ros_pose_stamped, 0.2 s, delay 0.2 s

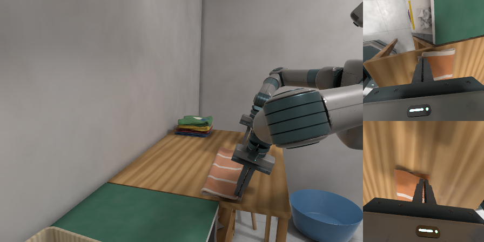R 487 -234 788, 28 12 -95, -96 1 -28, 6. L 464 223 788, 28 -12 -95, 96 2 28, 2. Base. Camera 403 1108 1254, 29 -93 -24, -95 -30 1
right_pose: {position: {x: 0.4874, y: -0.2343, z: 0.7879}, orientation: {x: -0.700, y: 0.698, z: -0.056, w: 0.141}}
right_gripper: {position: 0.0059}
left_pose: {position: {x: 0.4638, y: 0.2228, z: 0.7876}, orientation: {x: 0.699, y: 0.699, z: 0.057, w: 0.141}}
left_gripper: {position: 0.0024}
base: {forward: 0.0000, left: 0.0000, turn_left: 0.000}

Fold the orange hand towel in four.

right_pose: {position: {x: 0.4811, y: -0.2419, z: 0.7856}, orientation: {x: -0.700, y: 0.695, z: -0.074, w: 0.149}}
right_gripper: {position: 0.0043}
left_pose: {position: {x: 0.4584, y: 0.2132, z: 0.7864}, orientation: {x: 0.695, y: 0.700, z: 0.075, w: 0.148}}
left_gripper: {position: 0.0000}
